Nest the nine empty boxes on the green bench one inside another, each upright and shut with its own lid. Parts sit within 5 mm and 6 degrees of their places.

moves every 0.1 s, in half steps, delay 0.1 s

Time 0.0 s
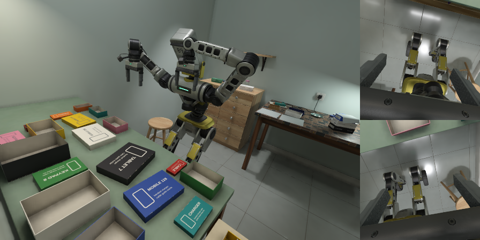C524 R438565515499600500423499564110e423523585 L514554481500600500423500564110e579513453

hold
R500494500 L500494500
R500480500e500482500 L500480500e500482500
R500464500e500464500 L500464500e500464500
R500456500e500456500 L500456500e500454500
R500460500e500458500 L500460500e500458500
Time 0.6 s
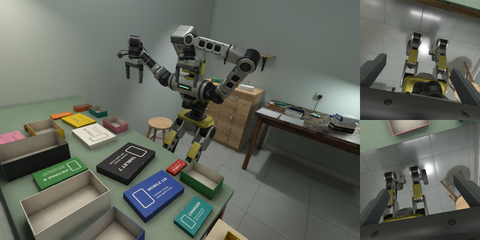C524 R438558515499600500423499564110e424516585 L514547481500600500423500564110e579507454

R500468500e498464500 L500468500e500464498
R500484500e498480500 L500484500e500480498
hold
hold
hold
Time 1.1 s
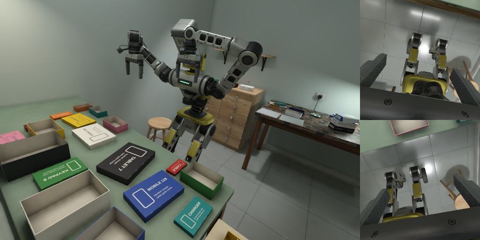C524 R437554515500600500423500564110e423512585 L514543481500600500423500564110e579502453

hold
hold
R504502498500502496500
R511504493497506490500
R519506488494510485500
R526508483493514477500
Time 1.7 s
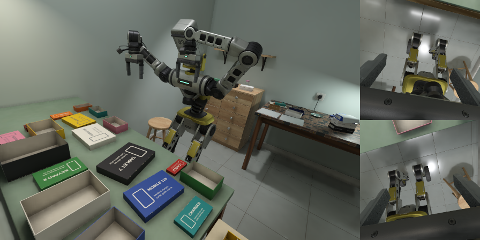C524 R439554514504600499425504566110e423512584 L514543481500600500423500564110e579502453

R534510478492518469500e492512503
R539508471489524461500e491514505
R544500465489530455500e487520506
R546494460492536447500e484526504
R545486452493542438500e485528506
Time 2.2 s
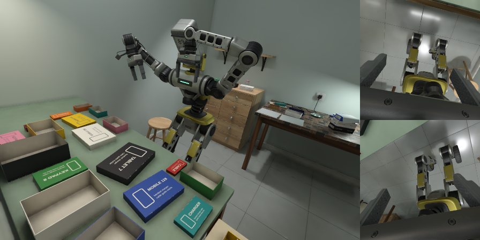C524 R450556505540590484452536580110e420517585 L514543481500600500423500564110e579502453

R540474445496550432500
R529462440499556426500
R512452434504562417500
R487444427510568410500e486536514
R459442422515572404500e488536516
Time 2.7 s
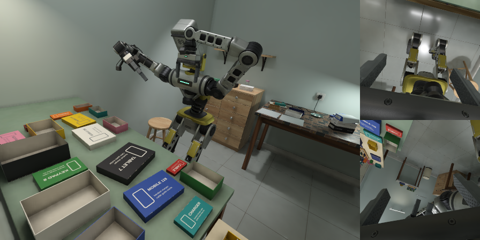C524 R455545488573547451531541586110e415527587 L514543481500600500423500564110e579502453

R426448422520574399500e488538516
R392460424524576393500e488542516
R361476432527578388500
R336498443531580386500
R320522457531578384500
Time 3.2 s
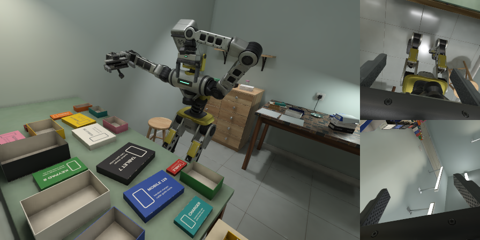C524 R429536471549502413584470546110e413535590 L514543481500600500423500564110e579502453

R313544472529578386500
R314562490525578388500
R328572506521576391500
R343578520518574395500
R367576530516574399500
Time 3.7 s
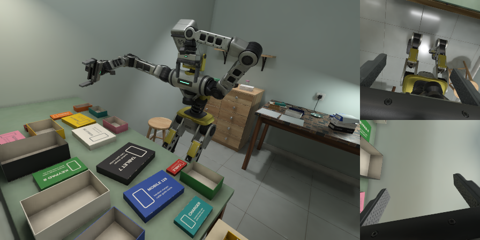C524 R378553469475512404508401485110e411541591 L514543481500600500423500564110e579502453

R390574537513574406500
R412570543510572410500
R435568548508572414500
R458562551507572421500
R476560555507572425500
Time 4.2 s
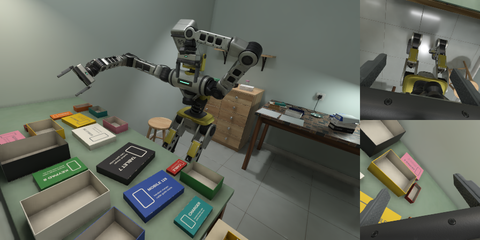C524 R356572481447555436427432503110e410539584 L514543481500600500423500564110e579502453

R489556560505572427500
R500550564506574431500
R508542566507574437500
R514534565505574441500
R516528565506572447500
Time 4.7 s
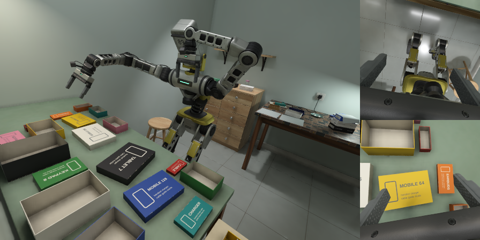C524 R356584498460587472420482558110e410538578 L514543481500600500423500564110e579502453

R517522562507570453500
R517516556507564459500
R516510550508558465500e497510490
R515508545506552469500
R515506539507546475500
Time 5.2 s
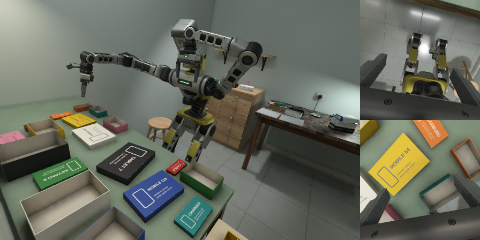C524 R361588512485599493462501593110e409540576 L514543481500600500423500564110e579502453

R512502533508538479500
R511500527506532483500
R509500521505524487500
R506500513503516492500
R505500507501510494500
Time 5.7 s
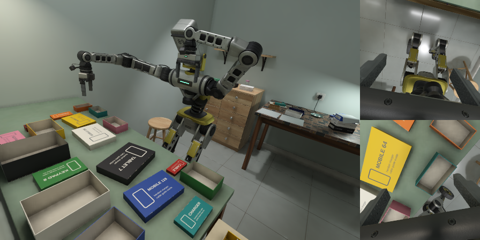C524 R364589519499600500489500599110e409540575 L514543481500600500423500564110e579502453

hold
hold
hold
B500500502
B500500508
B500500519
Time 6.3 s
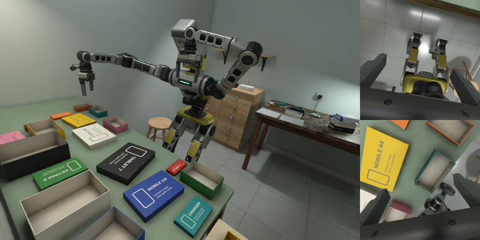C524 R364589519500600500491500600110e409540574 L514543481500600500423500563110e580502454

R500500498 B500500532
B500500543
R502500498 L502500500 B500500552
R502500498 B500500561
B500500568
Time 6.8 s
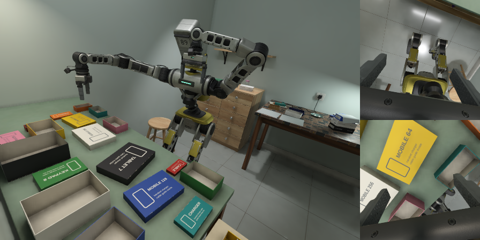C524 R371589494500600500476500597110e407540553 L524543479500600500414500551110e595502463

B500500573
B500500577
R500500500 B500500579
B500500579
B500500577
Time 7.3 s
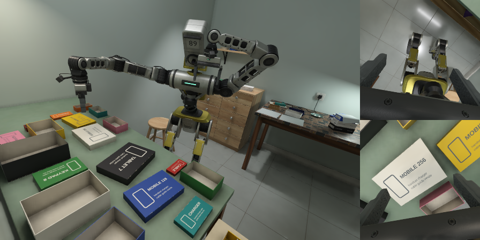C524 R392589450500600500450500586110e411540517 L544543479500600500403500525110e617502484

B500500573
B500500568
B500500561
B500500552
R498500500 B500500542
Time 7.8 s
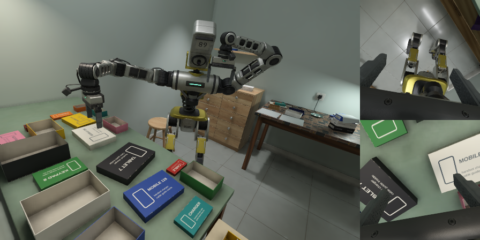C524 R419589420500600500431500572110e420540492 L560543484500600500400500502110e628502503

B500500532
R498500500 B500500521
R498500502 B501500509
R496500502 B507500502
L498500498 B519500500
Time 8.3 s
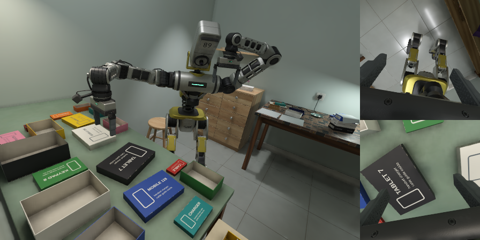C524 R433589409500600500424500565110e426540480 L567543487500600500400500491110e633502512

B534500500
B546500500
B555500501
B560500501
B561500501
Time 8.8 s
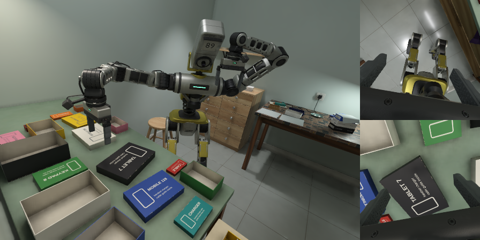C524 R435589387500600500424501565110e428540455 L568543465500600500400500491110e635502487

B557500500
B549500500
B538500500
B524500501
B510500501
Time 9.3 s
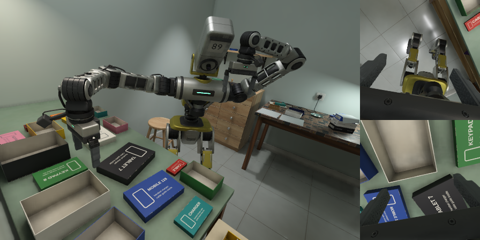C524 R437589360500600500424500565110e430540431 L571543438500600500400500491110e637502464

hold
hold
hold
hold
hold
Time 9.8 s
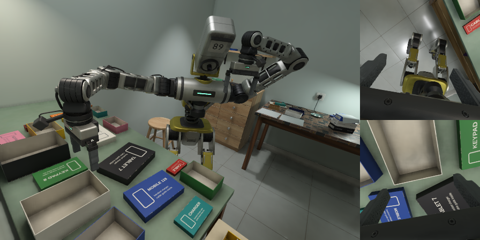C524 R437589359500600500424500564110e430540431 L571543438500600500400500491110e637502464

hold
R503520494500500500477
R508542485500498500500
R510550483
R508542485500498502500
R505526491
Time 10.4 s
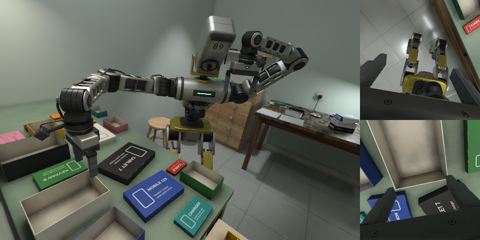C524 R439597357500600500423500564087e432544428 L571543437500600500400500491110e637502464

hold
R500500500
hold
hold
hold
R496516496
